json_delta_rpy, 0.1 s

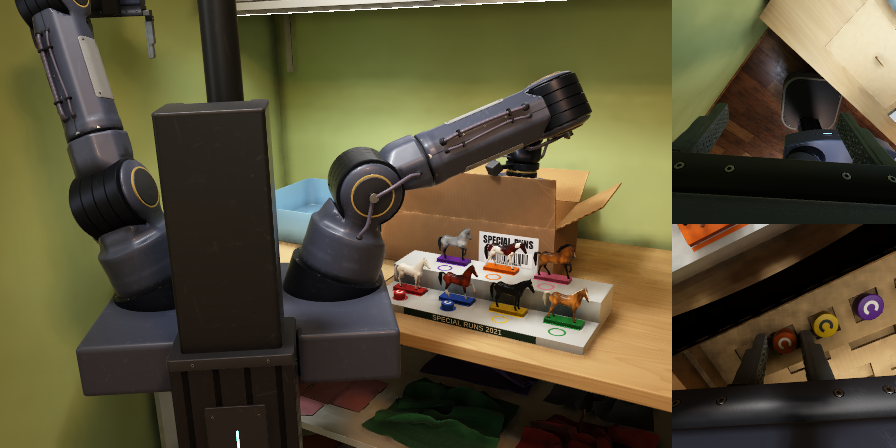R 377 -550 97, -6 8 -99, 81 59 0, 33. L 457 263 504, 0 0 -100, 0 -100 0, 110. Base. Camera -997 -123 565, 95 -3 -30, -4 -100 -4

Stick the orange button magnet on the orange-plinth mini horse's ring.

{"right": {"grip": 0.19}}
